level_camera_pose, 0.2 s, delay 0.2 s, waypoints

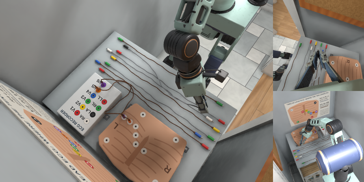R 200 640 206, 39 87 -30, -17 -25 -95, 11. Base. Camera 828, -5 92 39, 100 5 0
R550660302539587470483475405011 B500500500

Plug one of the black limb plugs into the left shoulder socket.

R525660297520594473503472404005 B499500500
